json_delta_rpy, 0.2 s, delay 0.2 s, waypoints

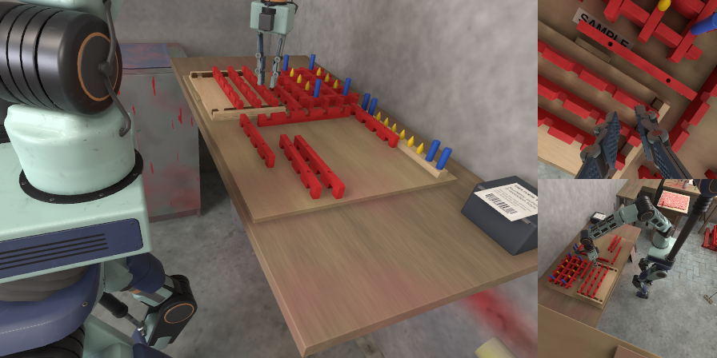R 453 385 957, 1 -2 -100, 73 -68 2, 24. Base. Camera 101 -431 1273, 35 73 -59, 93 -37 10

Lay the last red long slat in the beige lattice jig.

{"arm": {"position": {"x": 18.3, "y": -19.1, "z": -4.2}, "rotation": {"roll": 0.2, "pitch": -0.1, "yaw": -8.8}}, "base": {"forward": 0.0, "left": 0.2, "turn_left": 0.0}}
